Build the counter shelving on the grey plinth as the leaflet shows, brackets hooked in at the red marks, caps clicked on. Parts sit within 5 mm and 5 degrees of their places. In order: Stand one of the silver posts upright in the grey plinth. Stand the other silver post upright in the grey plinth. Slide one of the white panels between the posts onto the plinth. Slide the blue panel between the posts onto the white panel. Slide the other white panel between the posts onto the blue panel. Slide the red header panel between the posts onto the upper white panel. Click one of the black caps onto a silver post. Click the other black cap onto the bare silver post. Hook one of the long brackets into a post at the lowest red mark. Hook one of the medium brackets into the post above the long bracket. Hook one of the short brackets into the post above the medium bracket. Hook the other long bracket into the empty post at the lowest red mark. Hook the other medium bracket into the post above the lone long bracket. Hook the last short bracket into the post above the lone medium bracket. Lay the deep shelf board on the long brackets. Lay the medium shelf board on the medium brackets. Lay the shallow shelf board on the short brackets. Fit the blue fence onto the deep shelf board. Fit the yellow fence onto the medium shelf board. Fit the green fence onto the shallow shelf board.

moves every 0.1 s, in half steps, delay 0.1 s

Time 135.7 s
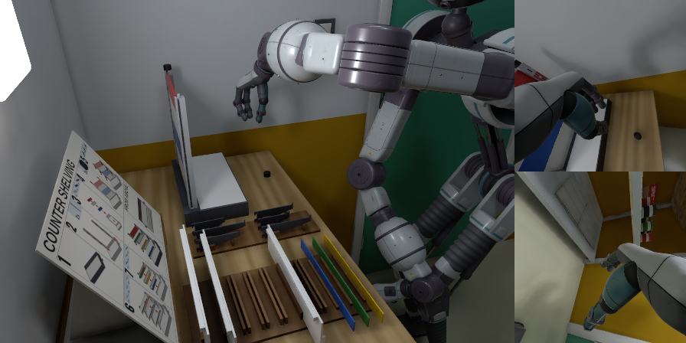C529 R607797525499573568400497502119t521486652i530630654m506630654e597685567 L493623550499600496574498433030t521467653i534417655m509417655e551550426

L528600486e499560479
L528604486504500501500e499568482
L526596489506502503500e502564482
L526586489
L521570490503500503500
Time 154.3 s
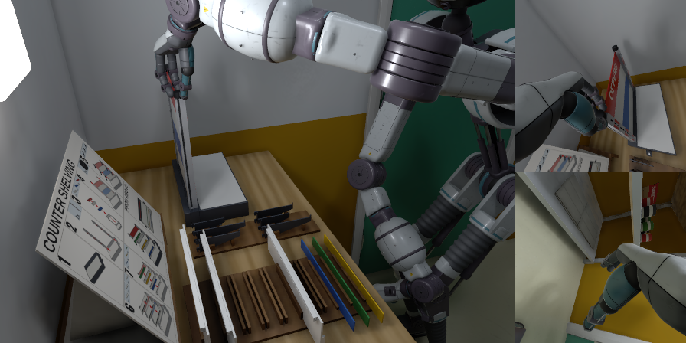C529 R607797525499573568400497502119t521486652i530630654m506630654e597685567 L448575485498600502573503432015t522460653i534425654m509424655e562543410

hold
hold
hold
L500504500
Lt500493498i499503499m500504498
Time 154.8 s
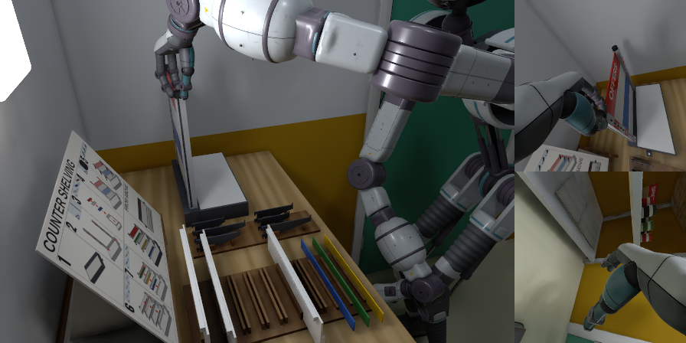C529 R607797525499573568400497502119t521486652i530630654m506630654e597685567 L447575485498600502573503432015t522460653i534425654m509424655e562543410

Lt500499500i500501500m500501500
Lt500501500i500499500m500499500
hold
Lt500501500i500499500m500499500
Li500499500m500499500
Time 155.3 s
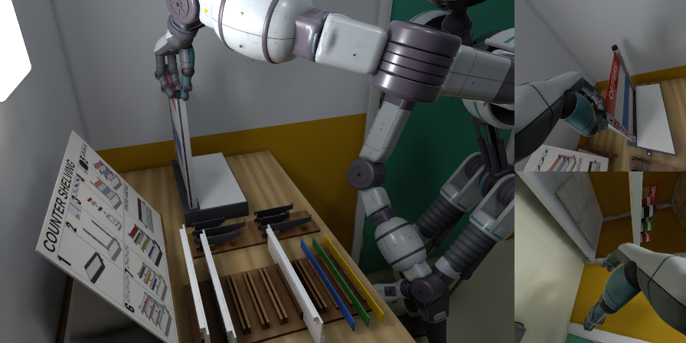C529 R607797525499573568400497502119t521486652i530630654m506630654e597685567 L447576485498600502573503432019t521462654i534424654m509422655e562543410

Lt500505500i500495500m500495500
Lt500507500i500493500m500493500
Lt500505500
Lm500498500
hold
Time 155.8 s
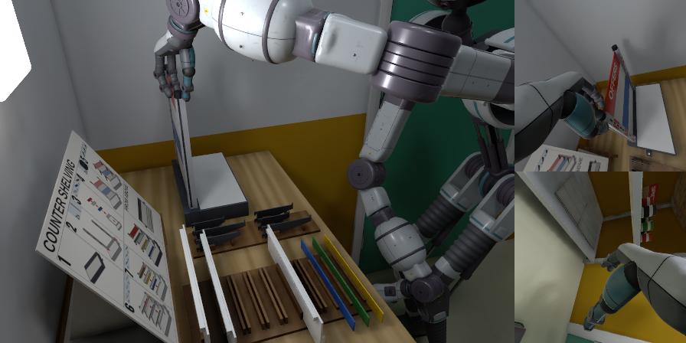C529 R607797525499573568400497502119t521486652i530630654m506630654e597685567 L447576485498600502573503432032t521468654i534416654m509416655e562543410

hold
L500494500
L500484500
L501476501
L503476500
L503480497
